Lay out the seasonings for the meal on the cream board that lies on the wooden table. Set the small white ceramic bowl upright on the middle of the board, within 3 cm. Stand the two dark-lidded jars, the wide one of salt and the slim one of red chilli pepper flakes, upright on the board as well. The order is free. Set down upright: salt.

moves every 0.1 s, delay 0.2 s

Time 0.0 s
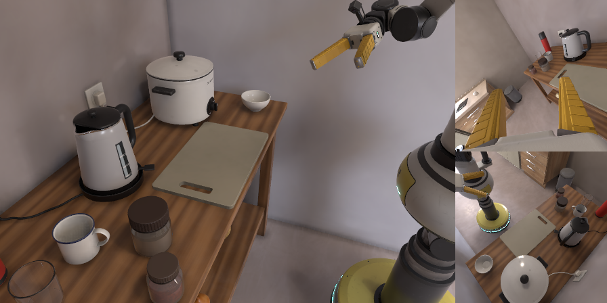C535 R569578456432533434443532575111e644483435

hold
R493503495
R482508487502501499500
R470514479504501498500
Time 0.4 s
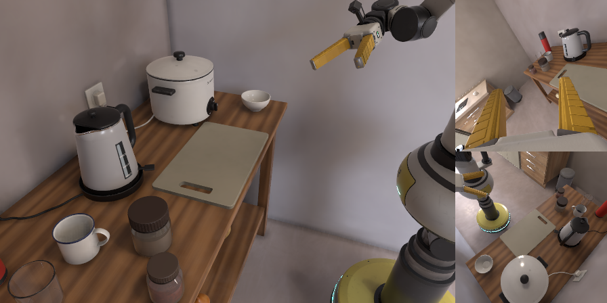C535 R569578456432533434443532575111e644483435

R463518473505502497500
R459520471506502496500
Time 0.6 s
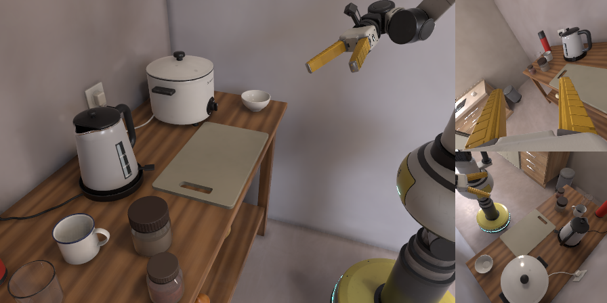C535 R564580453432534435444532576111e643483435

R458520470507503495500
R457520469507503495500
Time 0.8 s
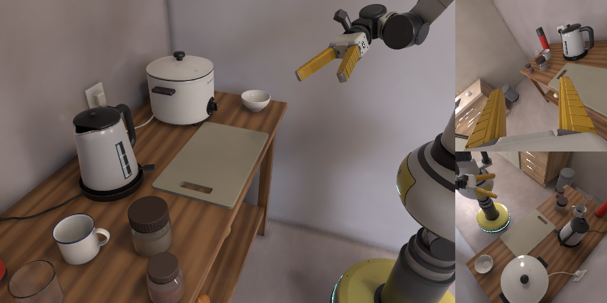C535 R556584447432538437445530578111e640483435

R457520469508504495500
R457520470509504495500
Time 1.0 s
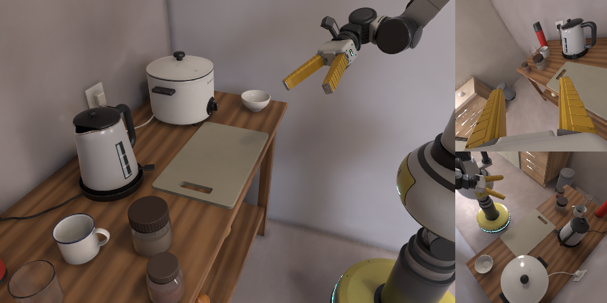C535 R547589440433544440447529580111e637484433

R458519470509504495500
R457520469509504495500
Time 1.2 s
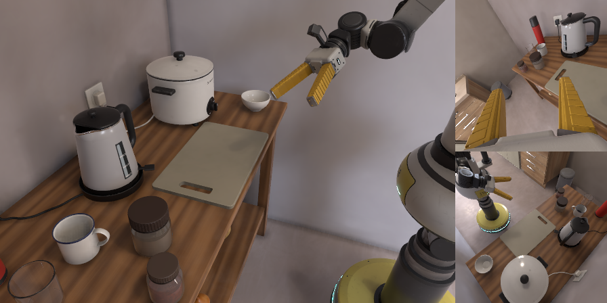C535 R537593434434550444450526582111e634484432

R456520470509504495500
R457520470510503494500
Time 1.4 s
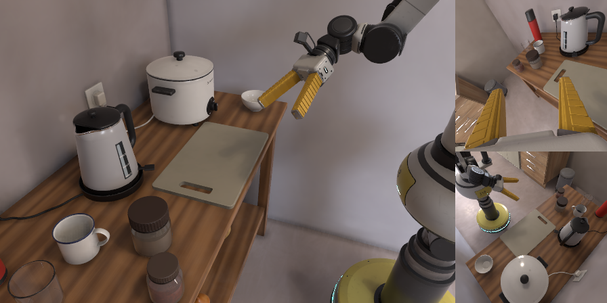C535 R528597427435556449453523585111e630485430

R457520470510503494500
R457520470509504495500
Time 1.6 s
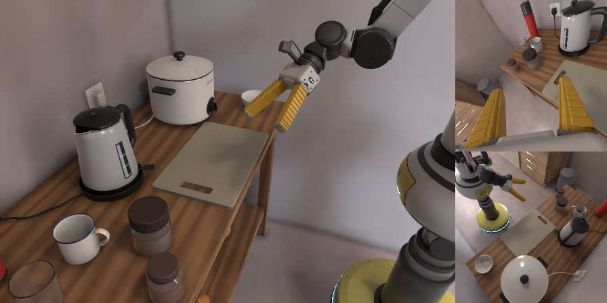C535 R519602421436562454455519588111e625486428

R457520469509504495500
R457520469509503495500
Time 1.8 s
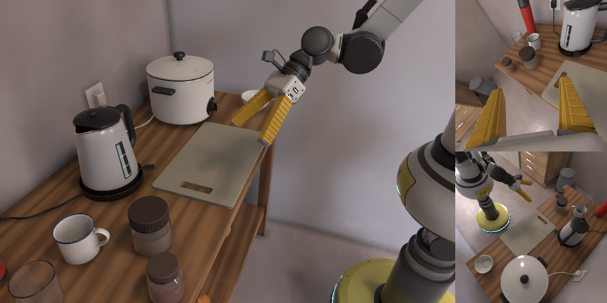C535 R510606414438568460458515589111e619487425

R456520469508503495500
R455521470508503495500
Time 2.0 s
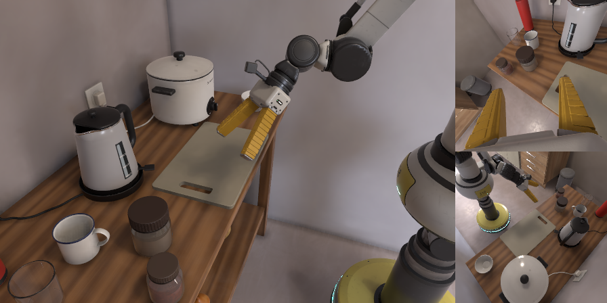C535 R503609409440571464460512591111e613490422

R457522470507503496500
R459522472506502497500
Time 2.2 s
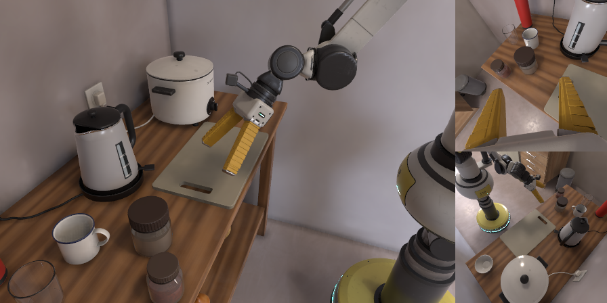C535 R492615401442576471463507593111e606494419

R462522475505502497500
R470520481504501498500
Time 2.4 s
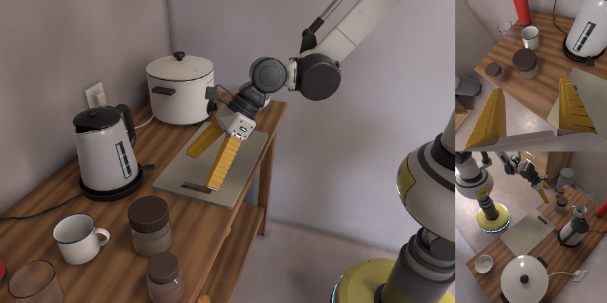C535 R483619395444579476464504593111e599498415

R477518485502501499500
R485512492
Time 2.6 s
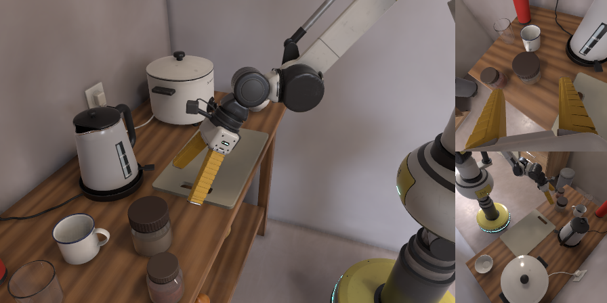C535 R475624390446582479466501594111e592504411

R493506497
hold
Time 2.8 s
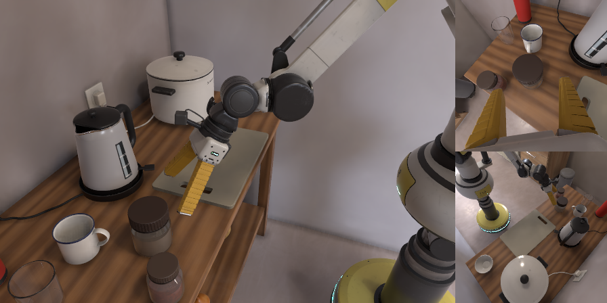C535 R471628387447582480466501594111e587508409

hold
R499501499
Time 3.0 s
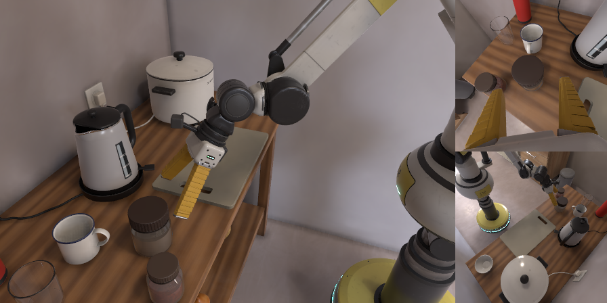C535 R470628387446582480466501594111e586510409

R495510497
R491519495
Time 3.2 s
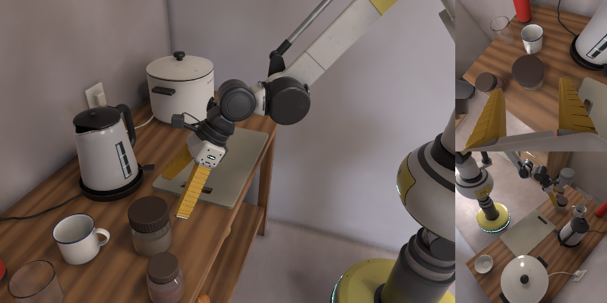C535 R470628387446582480466500594111e586510409

R485526494
R483528493
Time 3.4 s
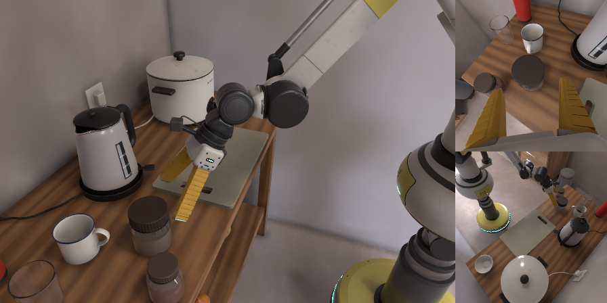C535 R469630386446582480466500594111e585511408

R483527493
R485523494
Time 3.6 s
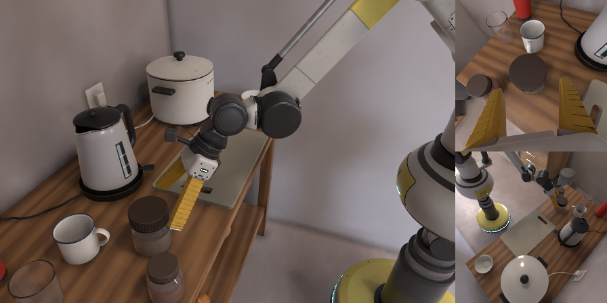C535 R466635385446582480466500594111e581516408

R488518496
R492513498
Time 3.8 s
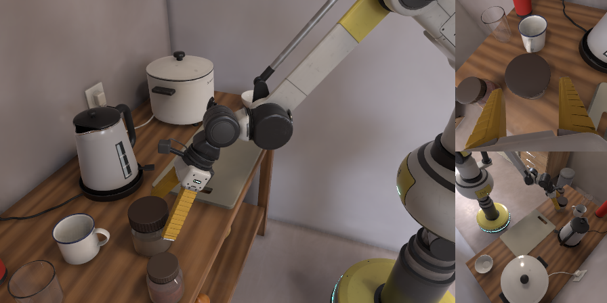C535 R461643383446582480466500594111e577521406

R496507499
hold
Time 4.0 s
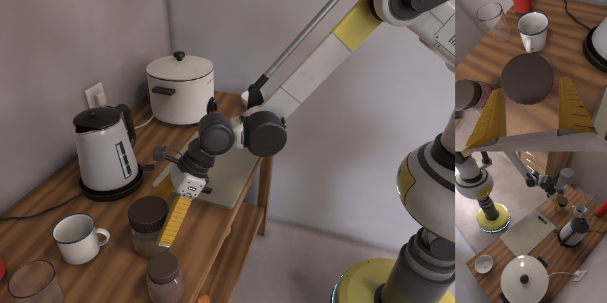C535 R459646382446582480466501594111e574526406

R500500500
R500500500501500500460
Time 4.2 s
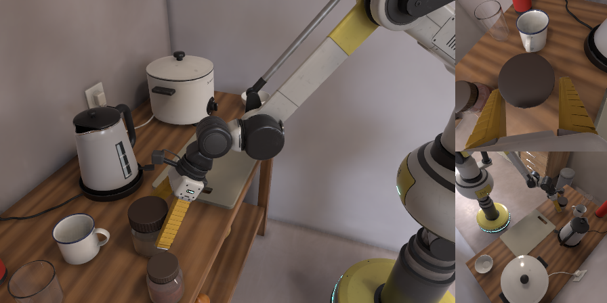C535 R458647382446582480466501594111e573527406

R500500500501500500460
R500500500500500500460
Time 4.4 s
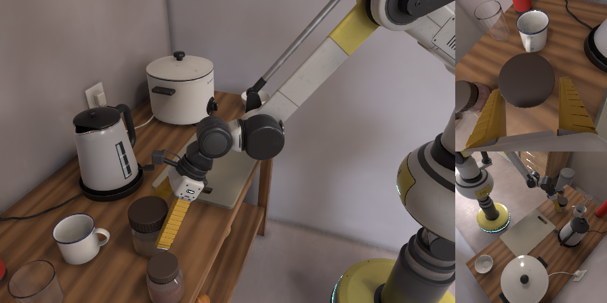C535 R458647382446582480466500594111e573527406

hold
hold
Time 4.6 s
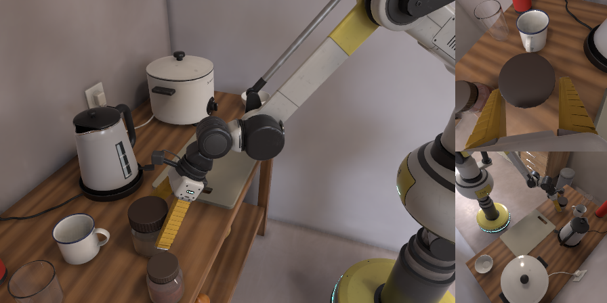C535 R458647382446582481466500594111e573527405

R500500500500500500460
R500500500500500500460
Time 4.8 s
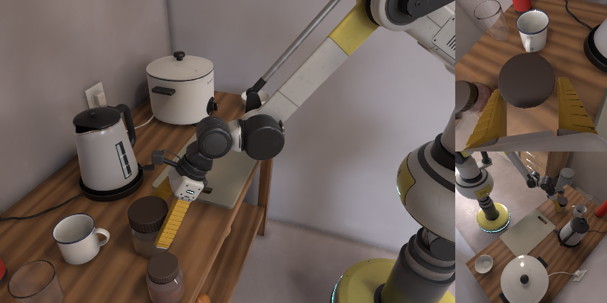C535 R458647382446582481466500594095e573527406

R500500500500500500490
R500493500500500500490
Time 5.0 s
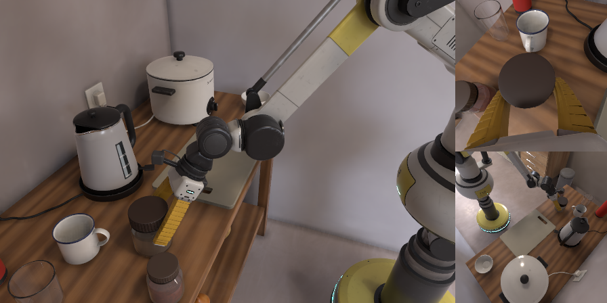C535 R458647382446582481466500594086e573527406

R500482500500500500490
R500473500
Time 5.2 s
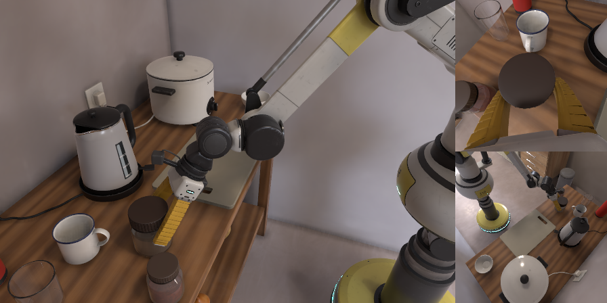C535 R458647382446582481466500594086e573528406

R500470500
R500476500
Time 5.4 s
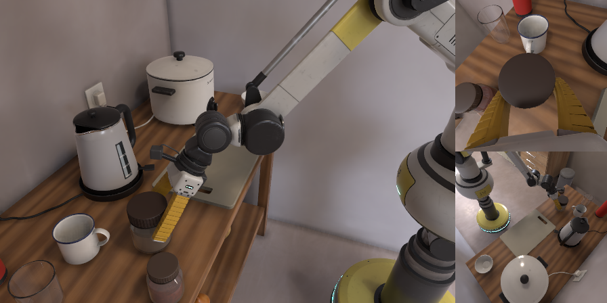C535 R458642382447582481466500594086e574525406

R500488500
R500497500
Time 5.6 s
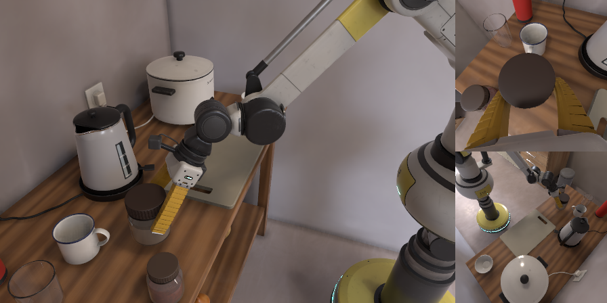C535 R458638382447582481466500594086e577521406

hold
hold
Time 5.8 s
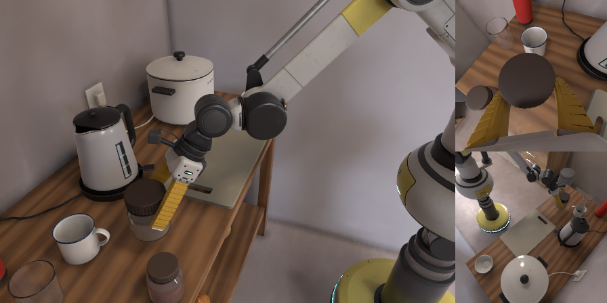C535 R458635382446582481466500594086e578520406

R504497513500501500500
R507494527500503500500
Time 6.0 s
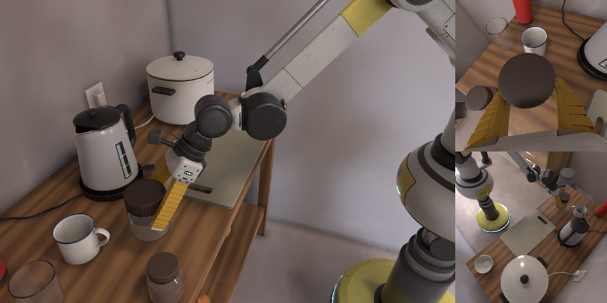C535 R458635382446582481466500594086e578520406

R511492540500504500500
R513493547500505500500
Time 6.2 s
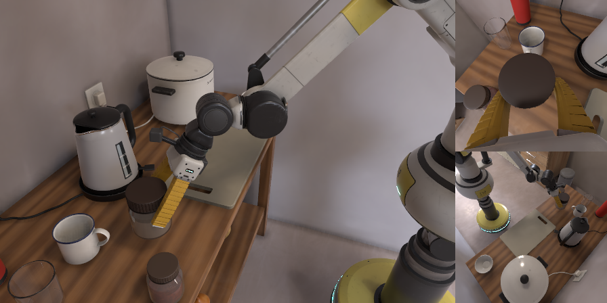C535 R459634386446582481467500594086e578519407

R514494551500507500500
R514495553500508500500
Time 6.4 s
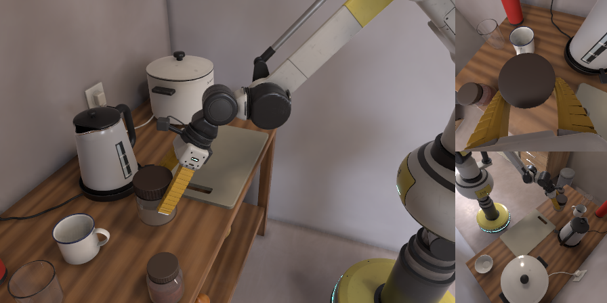C535 R462632395445582483470500595086e580516410

R513497552501509499500
R513498553501510499500
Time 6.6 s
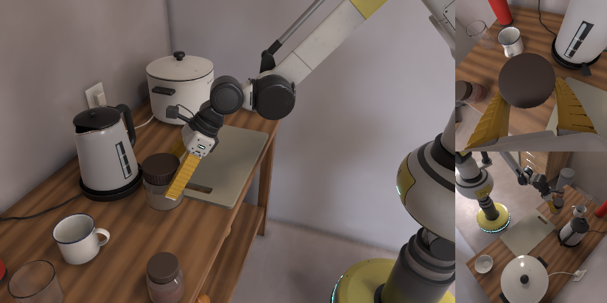C535 R465631406444582485475501597086e582513415

R514499553501510500500
R514500553500510500500
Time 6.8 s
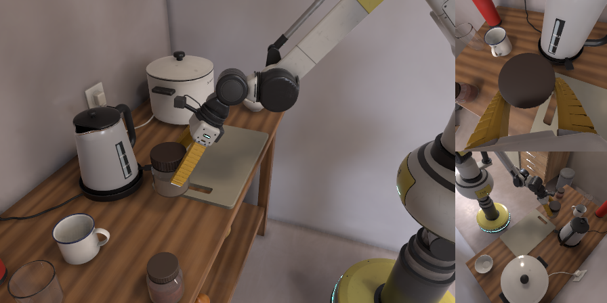C535 R467631417444582489482500598086e584511419

R514500553500510500500
R514500551501510500500
